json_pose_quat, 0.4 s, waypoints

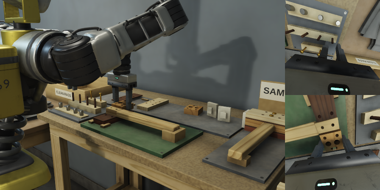R 395 5 917, -1 0 -100, 0 100 0, 57. L 358 275 954, 0 0 -100, 0 100 0, 24. Base. Camera -303 -725 1220, 72 65 -26, 67 -75 -1
{"right": {"position": [0.395, 0.005, 0.917], "rotation": [0.003, -0.001, -1.000, 0.000], "gripper": 0.057}, "left": {"position": [0.358, 0.275, 0.954], "rotation": [0.001, 0.001, -1.000, 0.000], "gripper": 0.024}, "base": [0.000, 0.000, 0.000]}

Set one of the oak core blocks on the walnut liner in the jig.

{"right": {"position": [0.393, 0.003, 0.909], "rotation": [0.002, -0.001, -1.000, 0.000], "gripper": 0.047}}
